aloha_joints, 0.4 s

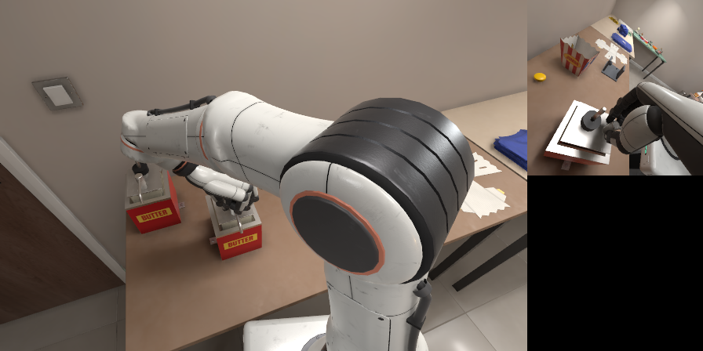R joints -44 10 108 -62 107 103, 435 201 1012, -1 0 -100, 7 -100 0, 12, tips 23 46 176, 34 81 178, 9 78 177, -14 61 79, -31 59 72. Torso joints 498. Base. Head -4 47. Camera 20 152 1565, 68 -5 -73, -7 -100 0
[-0.766, 0.170, 1.887, -1.076, 1.875, 1.794, 0.09, 0.023, 0.046, 0.176, 0.034, 0.081, 0.178, 0.009, 0.078, 0.177, -0.014, 0.061, 0.079, -0.031, 0.059, 0.072, 0.498, 0.000, 0.000, 0.000, -0.071, 0.821]

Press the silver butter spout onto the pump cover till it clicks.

[-0.759, 0.143, 1.868, -1.103, 1.926, 1.740, 0.16, 0.023, 0.041, 0.176, 0.035, 0.089, 0.178, 0.009, 0.087, 0.177, -0.014, 0.060, 0.082, -0.031, 0.058, 0.074, 0.498, 0.000, 0.000, 0.000, -0.071, 0.821]
